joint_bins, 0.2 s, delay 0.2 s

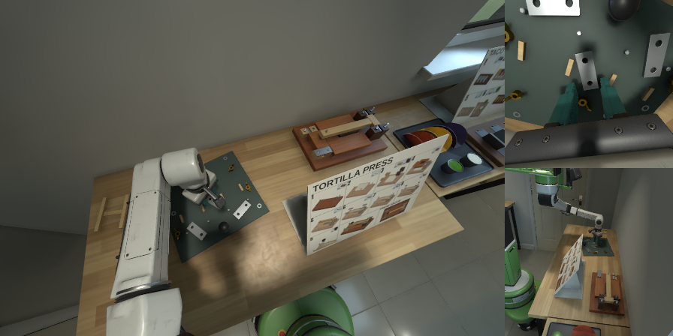R joints -85 62 96 86 -62 -83 -47, 714 268 57, -1 -1 -100, -69 73 0, 37. Torso joints 578. Base. Head -17 63. Camera 503 177 618, 43 -13 -89, -29 -96 0

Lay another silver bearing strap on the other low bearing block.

128 127 128 127 129 129 129 100 128 128 128 128 128 128
